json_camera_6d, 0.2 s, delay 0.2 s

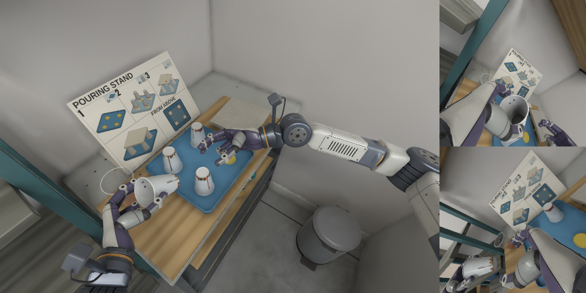R -23 20 541, -77 59 -25, -54 -39 74, 66, tips 15 6 125, 24 87 125, 7 87 125, -10 40 66, -21 39 59. L -154 98 458, 54 -50 68, 84 29 -46, 52, tips 15 -12 125, 24 -80 125, 6 -80 125, -9 -41 59, -21 -41 54. Base. Camera 1515, -1 -64 -77
{"right": {"position": [-0.023, 0.020, 0.541], "rotation": [-0.337, -0.709, -0.620, -0.540, -0.393, 0.744], "gripper": 0.066, "thumb": [0.015, 0.006, 0.125], "index": [0.024, 0.087, 0.125], "middle": [0.007, 0.087, 0.125], "ring": [-0.010, 0.040, 0.066], "little": [-0.021, 0.039, 0.059]}, "left": {"position": [-0.154, 0.098, 0.458], "rotation": [-0.035, -0.815, -0.579, 0.842, 0.288, -0.456], "gripper": 0.052, "thumb": [0.015, -0.012, 0.125], "index": [0.024, -0.080, 0.125], "middle": [0.006, -0.080, 0.125], "ring": [-0.009, -0.041, 0.059], "little": [-0.021, -0.041, 0.054]}, "base": [0.000, 0.000, 0.000]}

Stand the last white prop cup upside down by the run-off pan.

{"right": {"position": [-0.012, 0.014, 0.515], "rotation": [-0.107, -0.894, -0.435, -0.610, -0.286, 0.739], "gripper": 0.066, "thumb": [0.015, 0.005, 0.124], "index": [0.024, 0.088, 0.125], "middle": [0.007, 0.087, 0.125], "ring": [-0.010, 0.041, 0.066], "little": [-0.021, 0.039, 0.059]}, "left": {"position": [-0.110, 0.082, 0.453], "rotation": [-0.221, -0.566, -0.795, 0.761, 0.410, -0.503], "gripper": 0.038, "thumb": [0.016, -0.017, 0.124], "index": [0.024, -0.077, 0.125], "middle": [0.006, -0.078, 0.125], "ring": [-0.010, -0.041, 0.059], "little": [-0.021, -0.040, 0.055]}, "base": [0.000, 0.000, 0.000]}
